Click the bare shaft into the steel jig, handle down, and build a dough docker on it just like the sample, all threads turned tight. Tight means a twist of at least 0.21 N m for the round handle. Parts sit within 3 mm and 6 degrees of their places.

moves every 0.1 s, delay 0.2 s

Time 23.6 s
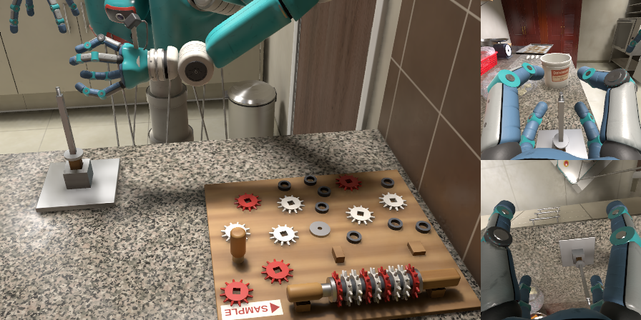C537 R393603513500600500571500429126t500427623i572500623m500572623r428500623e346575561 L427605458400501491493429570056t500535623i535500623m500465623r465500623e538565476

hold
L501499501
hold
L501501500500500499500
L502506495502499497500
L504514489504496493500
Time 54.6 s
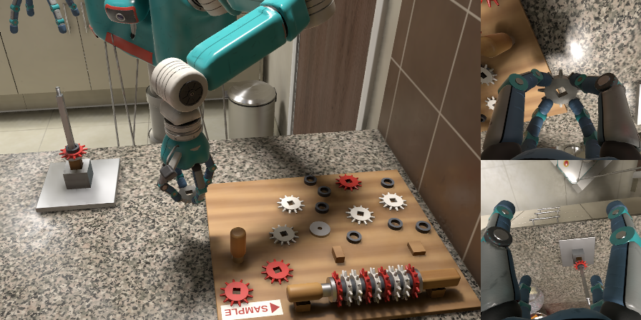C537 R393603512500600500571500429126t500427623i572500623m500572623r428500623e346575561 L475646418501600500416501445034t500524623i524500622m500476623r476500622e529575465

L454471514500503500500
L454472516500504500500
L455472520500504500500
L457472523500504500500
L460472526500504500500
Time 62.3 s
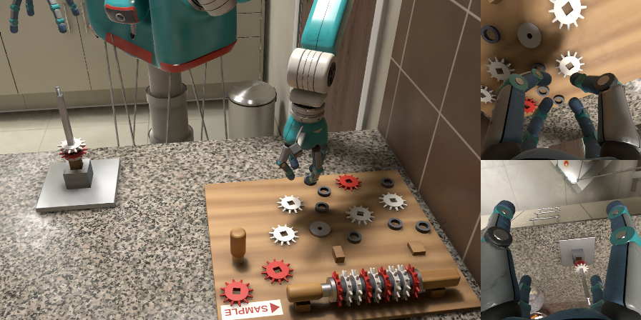C537 R393603513500600500571500429126t500427623i572500623m500572623r428500623e346575561 L536653436499600500412500453035t500524623i524500623m500476623r476500623e549558494

L513524500
L506518500
L502508501
hold
hold
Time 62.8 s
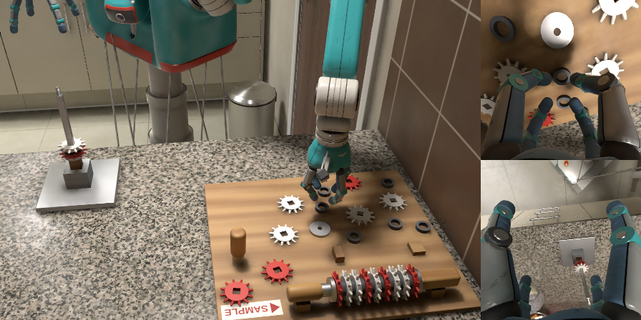C537 R393603512500600500571500429126t500427623i572500623m500572623r428500623e346575561 L543663436500600500412500452035t500524623i524500623m500476623r476500623e548561489

hold
L500499500
L500499500
L499499500
L499500500
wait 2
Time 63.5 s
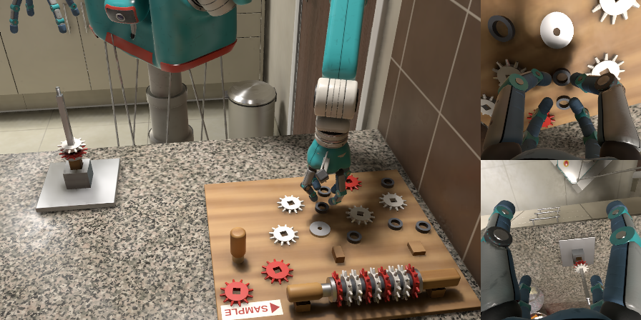C537 R393603513500600500571500429126t500427623i572500623m500572623r428500623e346575561 L543664436500600500412500452035t500524623i524500623m500476623r476500623e547562489

hold
L500505500
L500512501500500501500
L500514501
L501512501
L501509500499500500500
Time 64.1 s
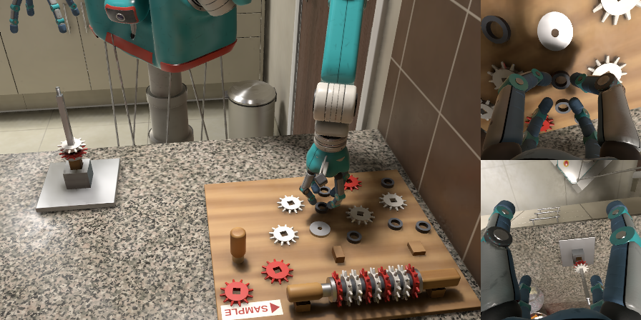C537 R393603513500600500571500429126t500427623i572500623m500572623r428500623e346575561 L543667436500600500412500452035t500524623i524500623m500476623r476500623e547563487

L500508500
L500505501
hold
hold
Lt500496500i496500500m500503500r503500500
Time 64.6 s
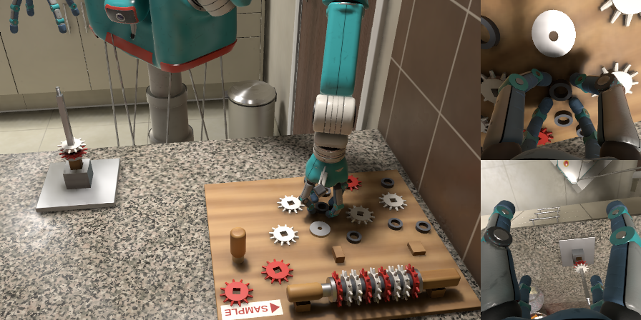C537 R393603513500600500571500429126t500427623i572500623m500572623r428500623e346575561 L543672436500600499412499452034t500524623i524500623m500476623r476500623e546565484

Lt500491500i491500500m500508500r508500500
Lt500494498i492500498m500507498r508500498
Lt500489495i485500493m500515493r515500493
Lt500487493i481500490m500520490r519500490
Li483500491m500518491
Lm500517492r517500492
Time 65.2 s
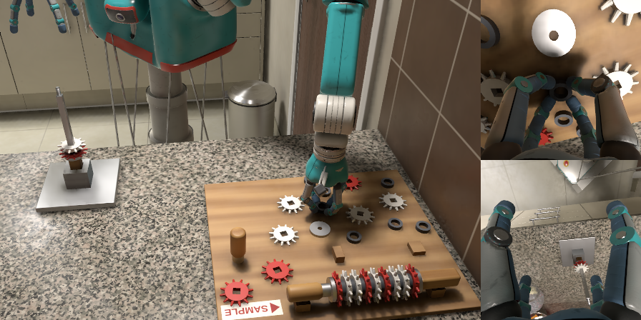C537 R393603513500600500571500429126t500427623i572500623m500572623r428500623e346575561 L543672436500600499412499452023t500518622i518500622m500482622r482500622e546565484

hold
hold
L500486500
L498473500
L488465502
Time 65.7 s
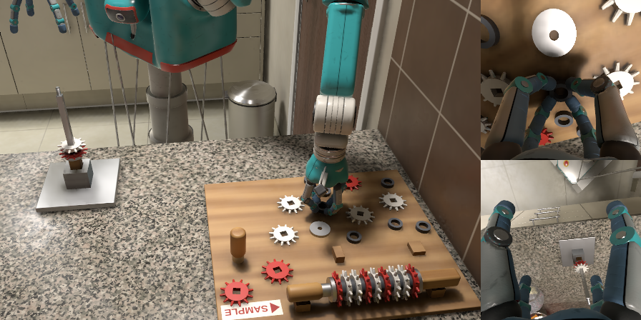C537 R393603513500600500571500429126t500427623i572500623m500572623r428500623e346575561 L543672436500600500412499452021t500517622i517500622m500483622r483500622e546565484

L475464503e506490517
L463470503e504494512
L455477503
L452480505
L451480507
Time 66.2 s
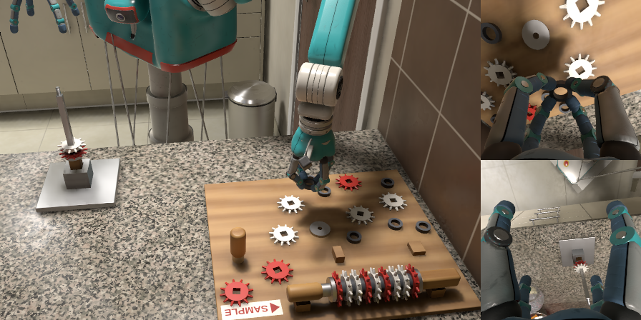C537 R393603513500600500571500429126t500427623i572500623m500572623r428500623e346575561 L532656437500600499412499453021t500517622i517500622m500483622r483500622e548559492

L452480508
L452480509
L452479510
L453478511
L454478510
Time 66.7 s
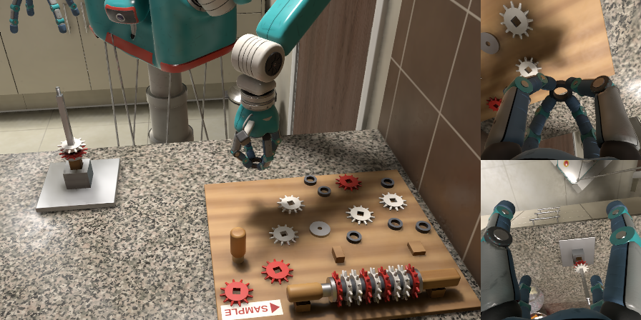C537 R393603513500600500571500429126t500427623i572500623m500572623r428500623e346575561 L506645440500600500412500453021t500517622i517500622m500483622r483500622e547559490

L453477510
L453477509
L453477509
L454477508
L454477507
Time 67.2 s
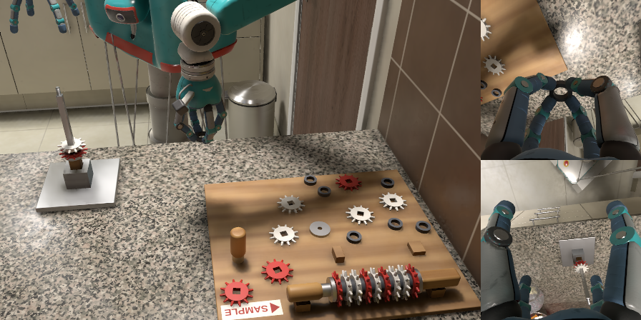C537 R393603513500600500571500429126t500427623i572500623m500572623r428500623e346575561 L480634446500600500412500453021t500517622i517500622m500483622r483500622e541563480

L453477506e467510470
L452478506
L451478506
L452479507
L453479508
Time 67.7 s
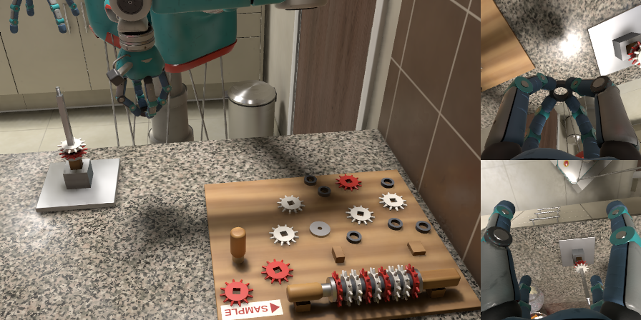C537 R393603512500600500571500429126t500427623i572500623m500572623r428500623e346575561 L454621449500600500412500453021t500517622i517500622m500483622r483500622e525569464

L453479509
L453480511
L454482511
L460488510
L469496509
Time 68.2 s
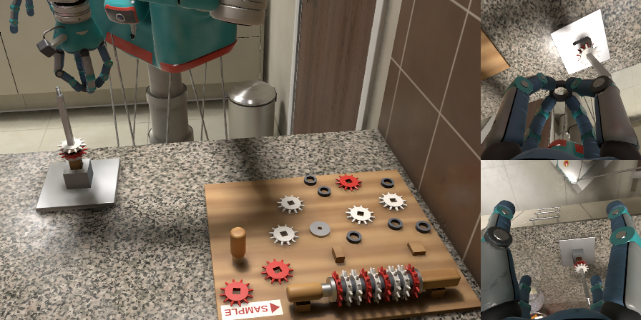C537 R393603512500600500571500429126t500427623i572500623m500572623r428500623e346575561 L428611453500600500412500453021t500517622i517500622m500483622r483500622e498571454

L482506506
L493513503
L499510501
Lt500489495i484501492m500518491r517501491
hold
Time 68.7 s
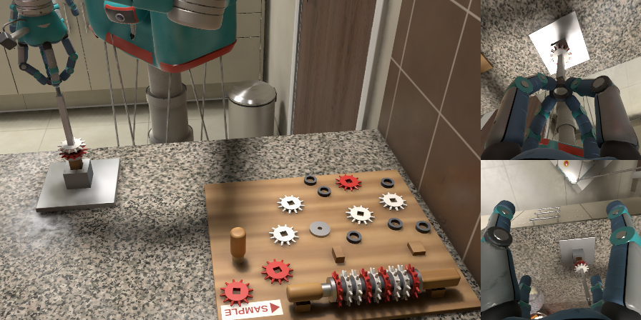C537 R392603513500600500571500429126t500427623i572500623m500572623r428500623e346575561 L413611457500600500412501453021t500517622i517500622m500483622r483500622e484572452

hold
hold
hold
hold
L502498501
